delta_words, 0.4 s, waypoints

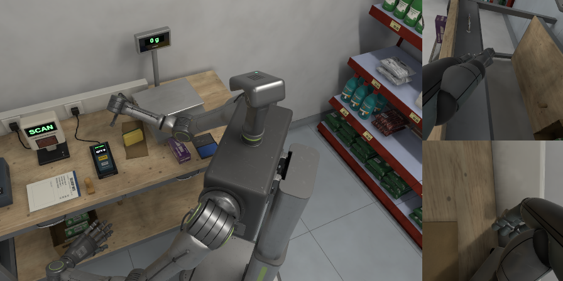R -359 1278 1288, 50 76 42, -76 14 64, 108, tips 17 -8 148, 25 119 149, 5 119 149, -15 119 145, -33 117 126. L -479 1451 636, -36 72 59, -79 10 -60, 36, tips 66 -123 89, 32 -171 115, 5 -183 121, -21 -173 116, -47 -146 102. Camera 2230, 4 76 65, 100 -5 0

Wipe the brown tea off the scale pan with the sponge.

R right 31 down 6 away 17 tipaway 0 open 1t500499499m500500500r500500500l500502499 L left 1 near 2 tipaway 0t500500501i500500500m500500500r500500500
